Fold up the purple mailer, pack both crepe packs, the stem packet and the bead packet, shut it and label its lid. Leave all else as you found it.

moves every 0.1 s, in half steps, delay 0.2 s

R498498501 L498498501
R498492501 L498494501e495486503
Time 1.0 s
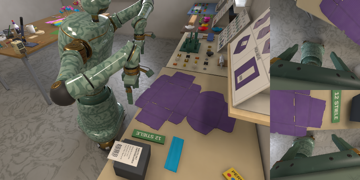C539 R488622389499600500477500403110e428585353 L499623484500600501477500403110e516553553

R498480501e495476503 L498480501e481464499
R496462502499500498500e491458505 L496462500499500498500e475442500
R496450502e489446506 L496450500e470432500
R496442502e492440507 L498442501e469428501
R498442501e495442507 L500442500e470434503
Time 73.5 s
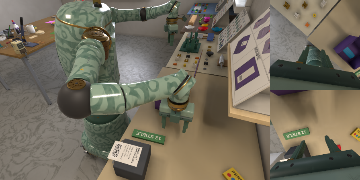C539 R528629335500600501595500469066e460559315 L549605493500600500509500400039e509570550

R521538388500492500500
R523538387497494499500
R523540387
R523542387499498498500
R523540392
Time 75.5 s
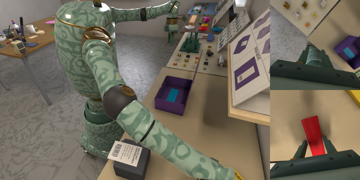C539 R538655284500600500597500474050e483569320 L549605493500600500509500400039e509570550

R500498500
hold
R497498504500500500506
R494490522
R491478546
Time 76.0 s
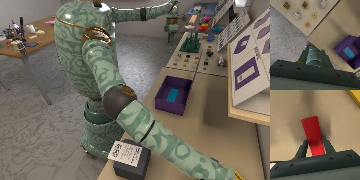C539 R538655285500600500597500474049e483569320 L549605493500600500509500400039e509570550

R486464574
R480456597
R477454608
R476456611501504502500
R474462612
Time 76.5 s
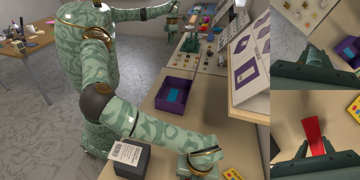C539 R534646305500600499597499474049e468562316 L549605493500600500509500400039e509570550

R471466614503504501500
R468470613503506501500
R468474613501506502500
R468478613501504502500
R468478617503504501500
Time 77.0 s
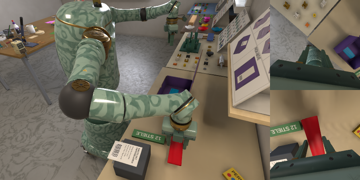C539 R526637336501600499595499469049e461559315 L549605493500600500509500400039e509570550

R470476616503506501500
R474478616501506502500
R489484618501504502500
R509488618501504502500e602522524
R529492616501504502500e621518539
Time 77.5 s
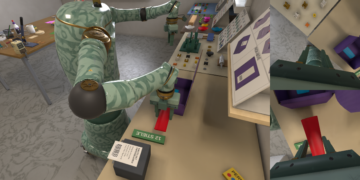C539 R520631367501600499594499465049e471562316 L549605493500600500509500400039e509570550

R545496612502506499500
R549502607502506499500
R552500608502504499500
R552500608503504501500
R553502606502506499500
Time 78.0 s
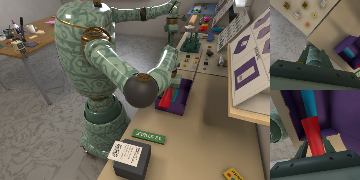C539 R531631397500600499592500461049e503566331 L549605493500600500509500400039e509570550

R541502584
R531500561502502499500
R516500530
R505500509
hold
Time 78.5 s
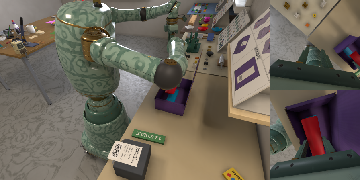C539 R541631417500600500591500458049e519567348 L549605493500600500509500400039e509570550

hold
R499526498
R500556500
R500580500
R500590500
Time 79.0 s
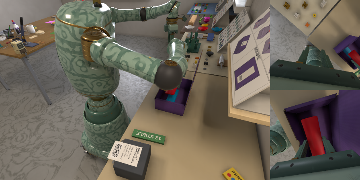C539 R541637417500600500591500458049e519571349 L549605493500600500509500400039e509570550

R500566500
R500534500500500500517
hold
R497502499
hold
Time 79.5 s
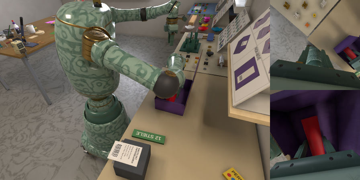C539 R541652417499600500591500458066e518579351 L549605493500600500509500400039e509570550

hold
hold
R500474500
R499446498
R492418489
R480406472500504500500
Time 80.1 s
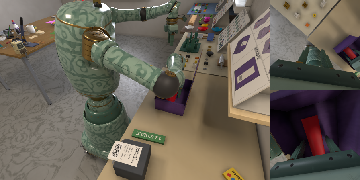C539 R541648416500600500591500458066e518576350 L549606493500600500509500400039e509570550

R465430439500522500500
R450466411500540500497
R439490396500554500500
R438500395500560500496
R438504395499562503500
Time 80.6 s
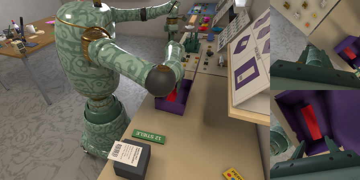C539 R533632402501600500580500440063e504566332 L549605493500600500509500400039e509570550

R438504395499560503500
R438504395501562502500
R437504393500562500500
R438504395498560501500
R440512398498560501500
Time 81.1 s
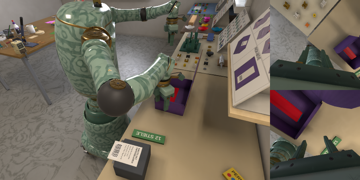C539 R517632374501600501534501406059e470562316 L549605493500600500509500400039e509570550

R448538417500562500500e402488499
R460562440500558500500
R478566469500546500500
R493556492498534501500
R500532504498518501500
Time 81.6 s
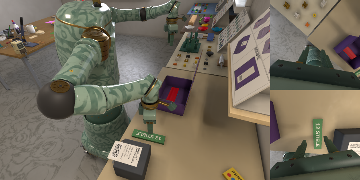C539 R503644351500600500476500403059e448559315 L549605493500600500509500400039e509570550

R499510503
hold
R500498500
hold
hold
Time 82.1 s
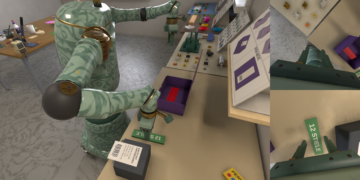C539 R503648352500600499469499405059e452559314 L549605493500600500509500400039e509570550

hold
R501498502
hold
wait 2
R495516498502500499496
R490532499
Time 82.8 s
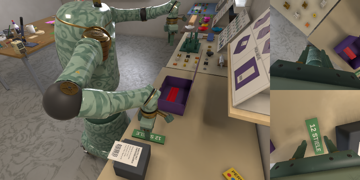C539 R504648352500600499469499405059e452559314 L549605493500600500509500400039e509570550

R493536499500498500500
R498528501500498500496
R498516501
R498504501500500500496
hold
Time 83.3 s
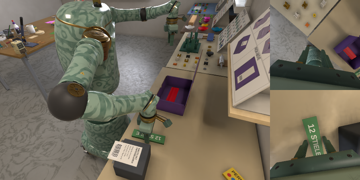C539 R502655352500600500469500405051e455560314 L549605493500600500509500400039e509570550

R500502500500500500496
hold
R500502500500500500496
hold
R499502498500500500496
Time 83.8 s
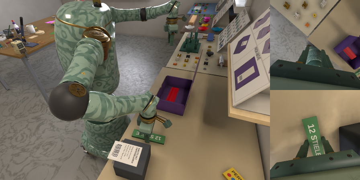C539 R502655352500600500469500405040e455560314 L549605493500600500509500400039e509570550

hold
R500502500500500500496
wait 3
R504490507500488500500
R511476517500474500500
R518460529500458500500
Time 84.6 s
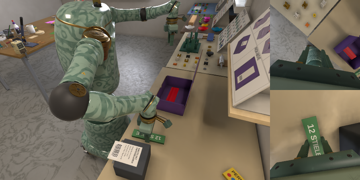C539 R503655352500600500473500404039e455560314 L549605493500600500509500400039e509570550

R523448538499446498500
R526444543500442500500
R529446546498440501500
R529452546498440501500
R529454550500440500500
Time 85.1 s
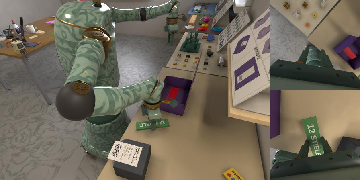C539 R509642362500600500521500402039e461561315 L549605493500600500509500400039e509570550

R530456552500442500500
R533460553500440500500
R535468556500440500500
R535476561500442500500e581498527
R538486566500446500500
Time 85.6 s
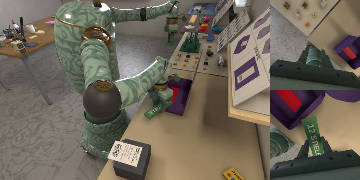C539 R518631377500600500571500429039e478563318 L549605493500600500509500400039e509570550

R543494570500452500500
R549502585500470500500
R555504597
R558506603
R557506601
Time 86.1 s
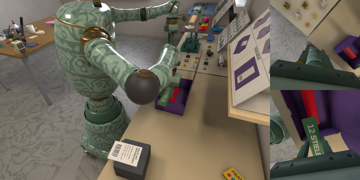C539 R531630398499600499591500458039e504563332 L549605493500600500509500400039e509570550

R545506583
R532504558
R516500530
R505500509502500499500
R500500500502500499500
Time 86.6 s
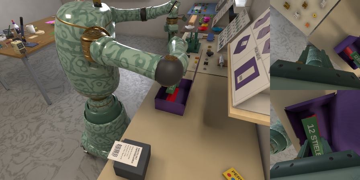C539 R541631417499600499591500458039e519565349 L549605493500600500509500400039e509570550

hold
hold
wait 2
R498498496
hold
hold
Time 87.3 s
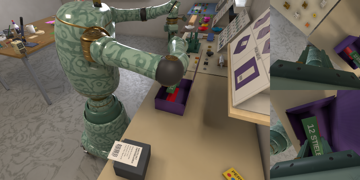C539 R541631417500600500591500458039e519565349 L549605493500600500509500400039e509570550

R498500501
hold
R498512501
R499534498
R499556498
R500574500
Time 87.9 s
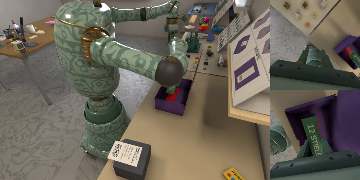C539 R541635416500600500591500458039e519567349 L549605493500600500509500400039e509570550

R498568501
R498542501
R500518500499500498517
hold
hold
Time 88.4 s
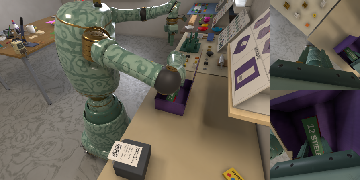C539 R541649416500600500591500458040e519575350 L549605493500600500509500400039e509570550

hold
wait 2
Re496508497
Re490526494
Re485540494
R497500499e482546496
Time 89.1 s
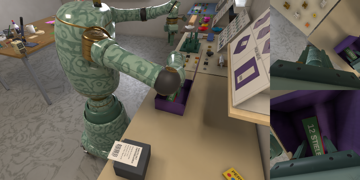C539 R541649416500600500591500458056e518577350 L549605493500600500509500400039e509570550

Re481544499
hold
Re496514500
hold
hold
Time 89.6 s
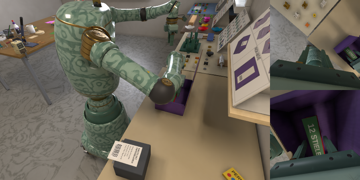C539 R541649416500600499591500458056e514586350 L549605493500600500509500400039e509570550

hold
R498474501503500501500
R495448496
R484432470500500500500
R468432442
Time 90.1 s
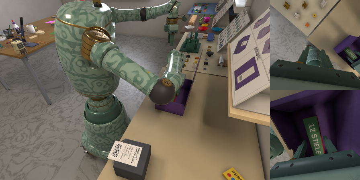C539 R541643416500600501591500458056e515583348 L549605493500600500509500400039e509570550

R457450416
R448470401
R445480395
R443482392
R446484393
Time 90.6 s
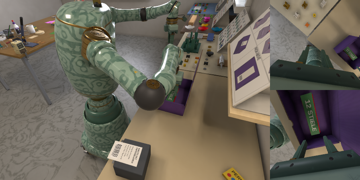C539 R529631394500600501591500458056e498573329 L549606493500600500509500400039e509570550

R451488393498500501504
R468494387
R492504388498498501504
R526520393494490501500
R556532401489480501503
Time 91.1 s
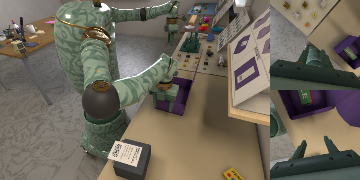C539 R520629365500600500591500458064e469560316 L549605493500600500509500400039e509570550

R572538411482466501500
R578540412475454500500
R578540412470448500500
R578540414470446500500
R579538416470448500500
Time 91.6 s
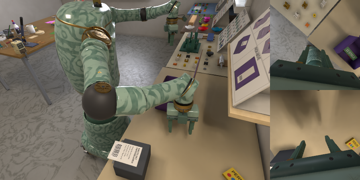C539 R538639339502599484600497491067e475565317 L549605493500600500509500400039e509570550

R581536415472450499500
R583530414477458499500e543524520
R584520416484468500500e547524524
R588508418490482499500e558524532
R586504424
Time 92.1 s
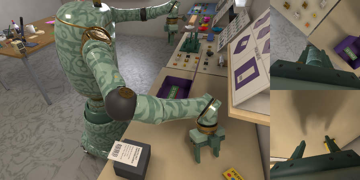C539 R560648316511594467595500532067e487572323 L549605493500600500509500400039e509570550

R570500441
R550500462
R526498481
hold
hold
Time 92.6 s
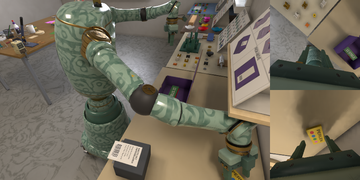C539 R576649301512593466594501534067e501578332 L549605493500600500509500400039e509570550

hold
R501500502
hold
R500504504500496500496
R499514507500488500500
R499522507500486500496
